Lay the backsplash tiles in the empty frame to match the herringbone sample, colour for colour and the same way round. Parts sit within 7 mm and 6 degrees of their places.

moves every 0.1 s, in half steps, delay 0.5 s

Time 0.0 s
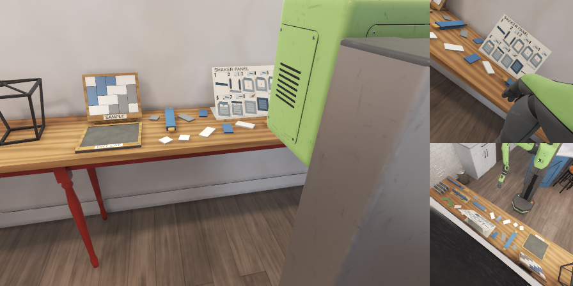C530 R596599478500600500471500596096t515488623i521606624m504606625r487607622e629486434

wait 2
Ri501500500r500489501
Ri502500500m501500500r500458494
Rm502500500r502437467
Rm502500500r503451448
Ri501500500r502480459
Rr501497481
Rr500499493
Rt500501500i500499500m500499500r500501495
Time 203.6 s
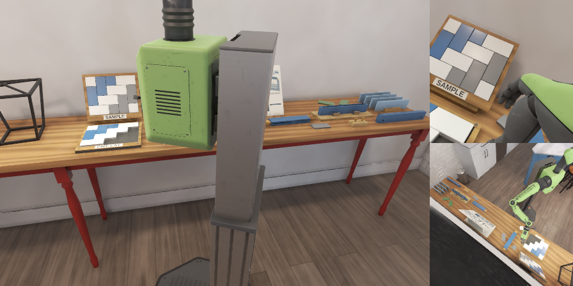C530 R418630551469591526478466591064t515507624i524586625m507586625r490540566e513584508

R491504502 B530500500
B516500499
B506500490
B504500476
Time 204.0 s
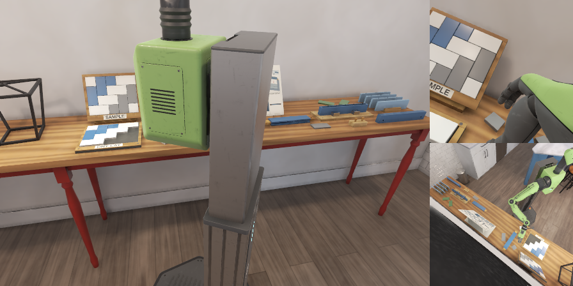C530 R419629554469591527480466592064t515507624i524586625m507586625r490540566e509584509

B506499465
R497504503 B506499468
B504500483
R499498498
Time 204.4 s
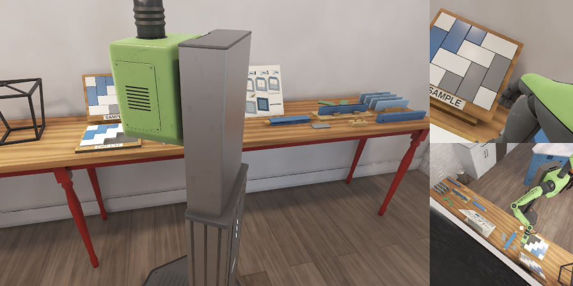C530 R407630557470592527480466592064t515507624i524586625m507586625r490540566e502585511

hold
hold
hold
hold
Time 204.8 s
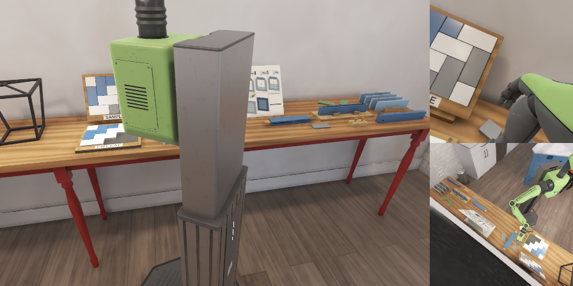C530 R421630564472591530489466593064t515507624i524586625m507586625r490540566e510584510

hold
hold
R496516517495514497500
R493534535489526493500
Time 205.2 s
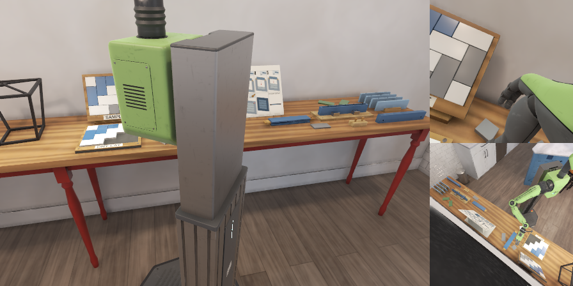C530 R420629564472591530489466593064t515507624i524586625m507586625r490540566e509585510

R488542539484530490500
R490540540481528487500
R490542540479526484500
R491542542477522483500
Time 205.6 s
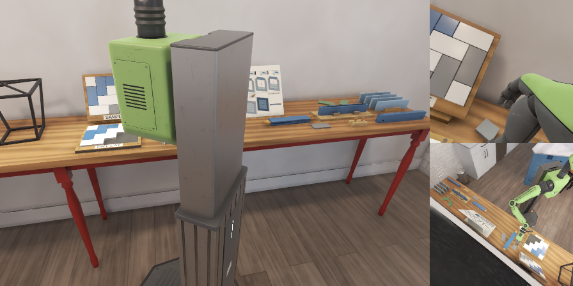C530 R420630564473591530489466594064t515507624i524586625m507586625r490540566e507588509

R491542542476516484500
R493540538477512485500
R495540522481506490500
R499536508486502493500
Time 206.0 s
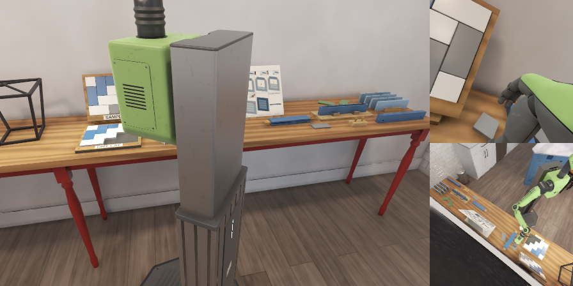C530 R418639572486596523508478597064t515507624i524586625m507586625r490540566e488599504

R504522502
R504506502
R503500500
hold
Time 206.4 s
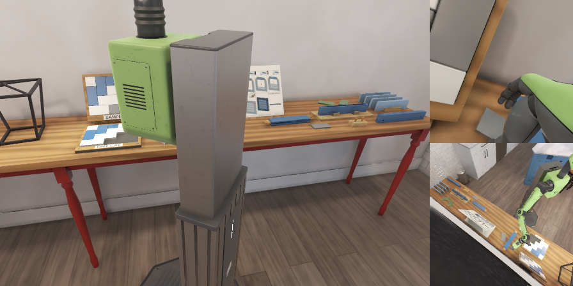C530 R416649580499600506517495598064t515507624i524586625m507586625r490540566e469598505

Rt500505500i500495500m500496500
R500502500t500513500i500487500m500488500
R500504500i500488500m500488500
R500504500t500503500i500499500m500499500
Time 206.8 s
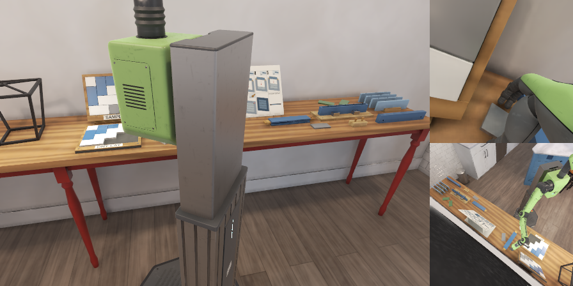C530 R417653580501600501517498598064t515507624i524586625m507586625r490540566e467598505

R500504500t500508499i499500499m499500499r500500498
Rt501513498i499496499m499497498r500500497
Rt502514499i499494500m500495499r500500497
Rt502514498i500492499m500493499r500500497
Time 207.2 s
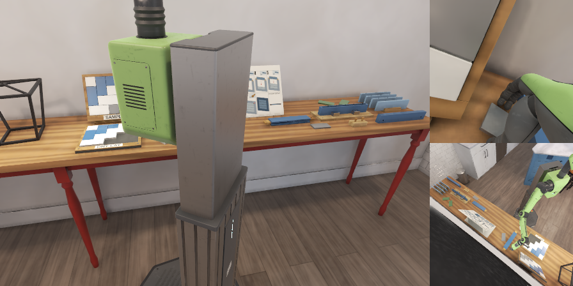C530 R417653580501600502517498598048t515515624i524578625m507578625r490540566e467598505

R503502500r500500497
R503490500503502500500t502515498m500492499r500500497
R507474499505506503500r500500497
R521462503512512508500r500501497
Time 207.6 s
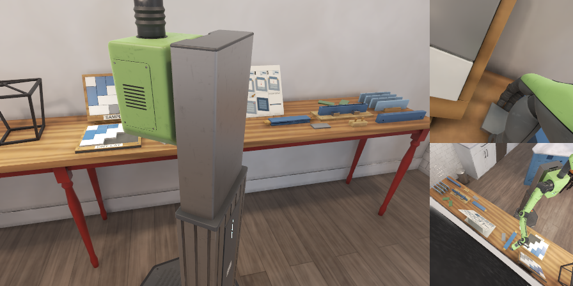C530 R416653580501600501517499598046t514517624i523578625m506578624r490540563e467598505

R534458506519516513500
R542462506523516517500
R549466508526514518500r500501499
R553468510527512519500
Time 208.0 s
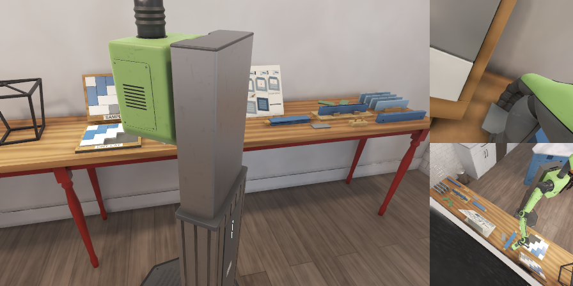C530 R417652580500600502518498598045t515517624i524577625m506577625r490540560e468598505

R556466510527508522500
R557464509525504521500r499501499
R553466510523502517500
R531480505513500512500
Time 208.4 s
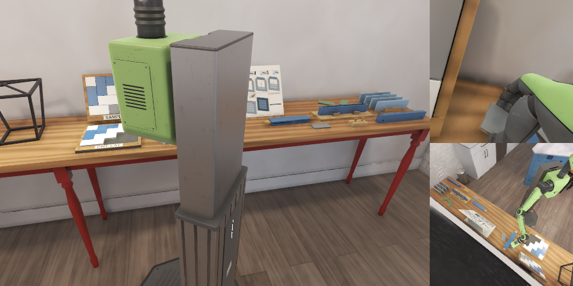C530 R424644582491598517530486594045t515517624i524577625m507577625r490541557e484597506

R510494502
hold
hold
B500500501
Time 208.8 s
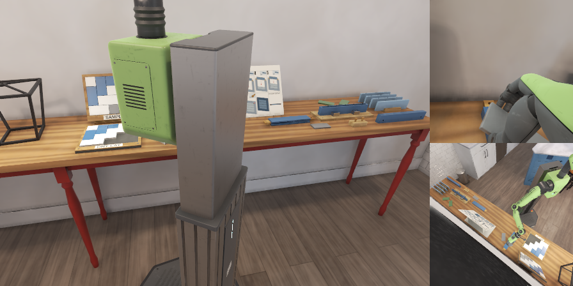C530 R435636585478591536537473589045t515517624i524577625m507577625r490543556e503588510

B496500507
B490500519
R499498498 B482499533
R499496496 B476499547
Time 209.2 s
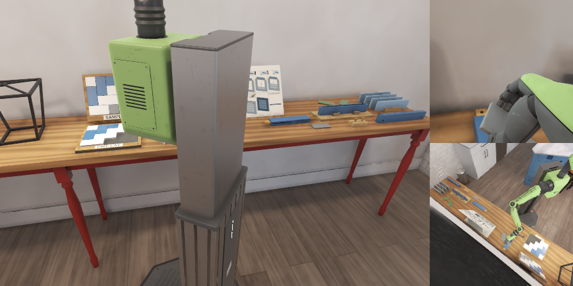C530 R438634586475588540538472588045t515517624i524577625m507577625r489543556e505585511

B470498557
R499498498 B466498565
B462498571
B460497575
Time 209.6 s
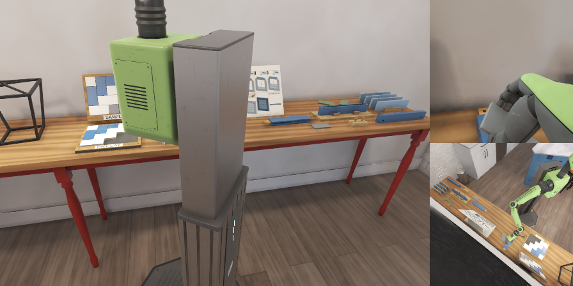C530 R434635583474589538535472589045t515517624i524577625m507577625r489543556e503586511

B460497577
B461497575
R499500498 B463497569
B466498564
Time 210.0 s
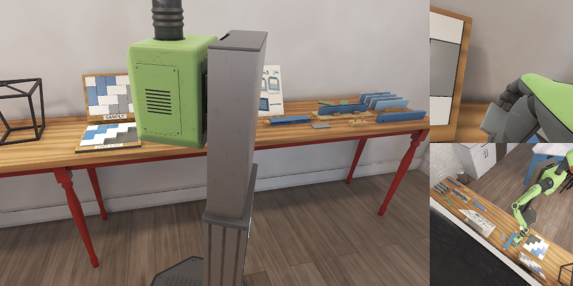C530 R414634568467589533519472594045t515517624i524577625m507577625r489543556e495586509

R500500500 B470498554
B476499544
B483499531
R500502503 B491499518
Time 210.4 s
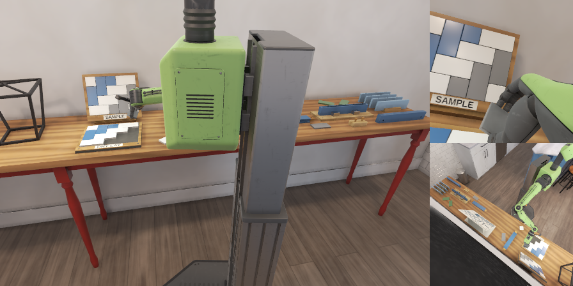C530 R394634544461589525497472596045t515517624i524577625m507577625r489543556e486586504

B494499507
R501502502 B487499501
B473499500
B464500499
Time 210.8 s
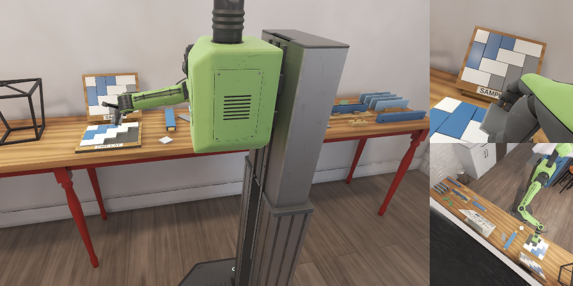C530 R384634526457588519483472594045t515517624i524577625m507577625r489543556e481586501

R508494501 B466500497
B479500498
B490500505
B490499521
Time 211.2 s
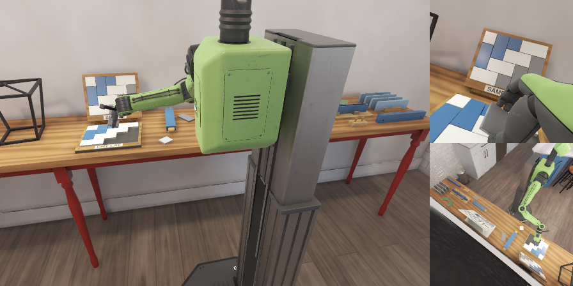C530 R385635524457589518480472594045t515517624i524577625m507577625r489543556e486585502

B482499541
R505494496 B474498553
B471498554
B474499548
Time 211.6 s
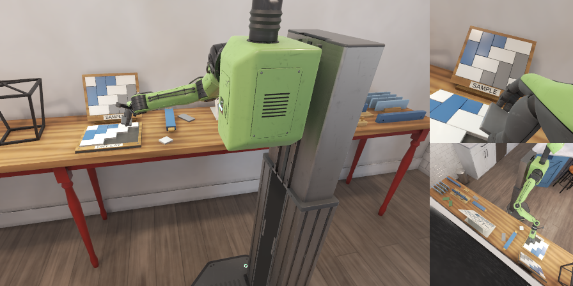C530 R399634528456588518481472594045t515517624i524577625m507577625r489543556e496585505

B482499533
R496504501 B492500516
R498502501
hold
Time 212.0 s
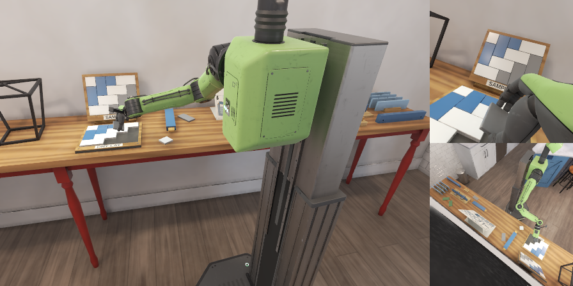C530 R390634510455588512469472591045t515517624i524577625m507577625r489543556e490586500

R500500500
hold
hold
R494506502501510492500 B500500500
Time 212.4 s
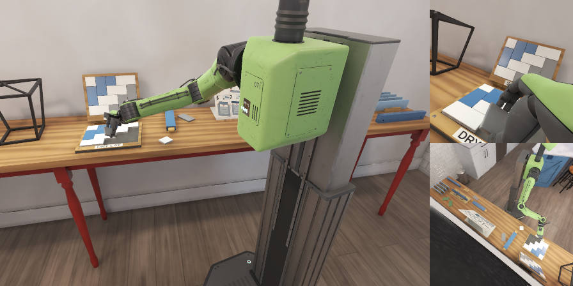C530 R388634500454588509462472588045t515517624i524577625m507577625r489543556e489586498

R488514505500520482500
R486520502496524477500
R487518503495522473500
R488518505494518471500
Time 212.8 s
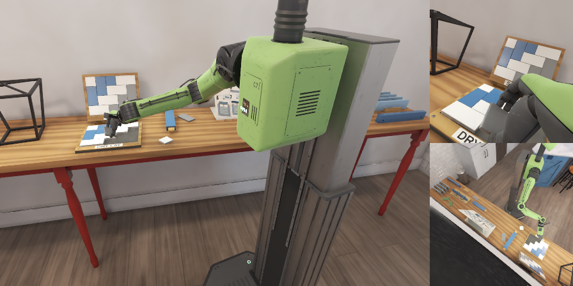C530 R388634500454588509462472588045t515517624i524577625m507577625r489543556e489586498

R488516505492514472500
R488516505491510471500
R488516505488508471500
R488516505485504470500
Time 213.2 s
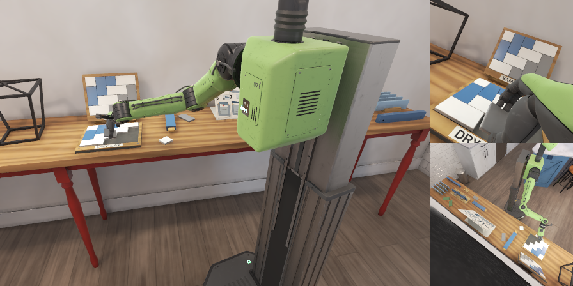C530 R386638501468594513471478593045t515517624i524577625m507577625r489543556e480593487

R490516503485500473500
R494510502490500485500
R500502500496500495500
hold
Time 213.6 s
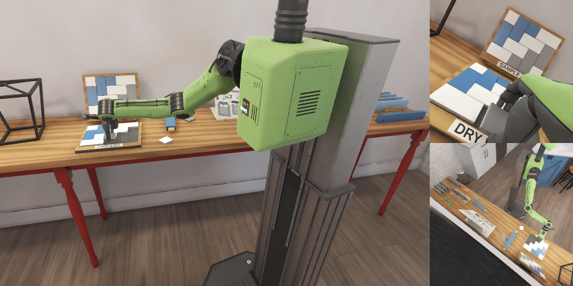C530 R384642502490599509476489597045t515517624i524577625m507577625r489543556e468592475

hold
hold
hold
R501510502
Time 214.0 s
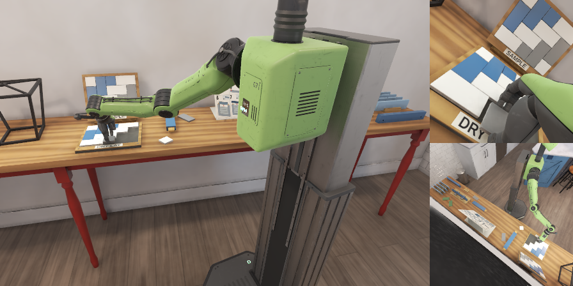C530 R383645502506600500477502597045t515517624i524577625m507577625r489543556e460588470

R501518504498500501500
R500520503
R497512500498500501500
R496508498497500503500
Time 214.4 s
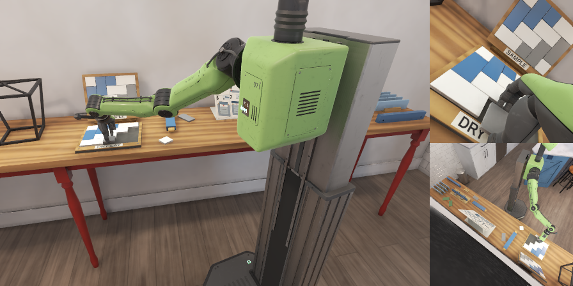C530 R383645502506600500477501597045t515517624i524577625m507577625r489543556e460588470

R495504497
hold
hold
R500500500
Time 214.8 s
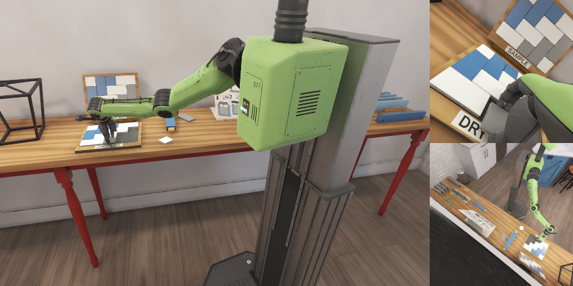C530 R383648503505600499477502597045t515517624i524577625m507577625r489543556e460588469

hold
Rt501512498i499495500m500495499
Rt500504500i500498500m500498500
R500502500t500499500i500501500m500501500
